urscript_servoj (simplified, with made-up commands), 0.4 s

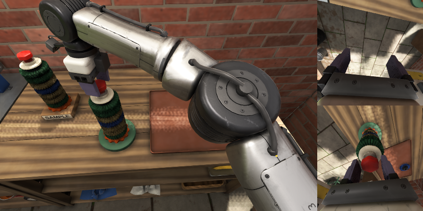R joints 108 -14 -91 44 106 -99 164, 572 144 283, 0 0 -100, 96 -27 0, 53. L joints 137 78 -100 120 118 -116 48, 330 400 346, 0 0 -100, 0 -100 0, 94. Torso joints 232. Camera 237 -5 577, 64 -4 -77, -6 -100 0
right: servoj([1.8829, -0.2433, -1.5916, 0.7618, 1.8479, -1.7200, 2.8656])
right: rq_move(111)
left: servoj([2.3982, 1.3620, -1.7487, 2.0992, 2.0668, -2.0180, 0.8365])
left: rq_move(0)
set_torso([0.232])

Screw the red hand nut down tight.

right: servoj([1.8628, -0.2389, -1.5418, 0.7673, 1.7989, -1.7416, 1.9766])
left: servoj([2.3976, 1.3626, -1.7491, 2.1002, 2.0663, -2.0171, 0.8367])
